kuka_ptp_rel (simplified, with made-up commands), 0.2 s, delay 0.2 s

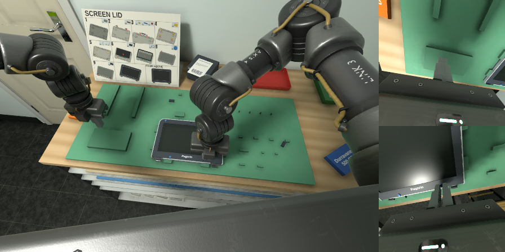R joints 92 9 -116 127 -68 -14 39, 349 -98 56, 0 0 -100, -23 -97 0, 6. L joints 103 32 -127 104 -58 4 -35, 512 274 84, 0 0 -100, -23 -97 0, 0. Torso joints 808. Base. Head -7 58. Camera 119 -7 630, 53 -7 -85, -13 -99 0

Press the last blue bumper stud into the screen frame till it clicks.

R: PTP_REL {A1 -0.07, A2 -0.15, A3 0.00, A4 -0.02, A5 -0.02, A6 -0.05, A7 0.13}
R: GRIP(0.0)
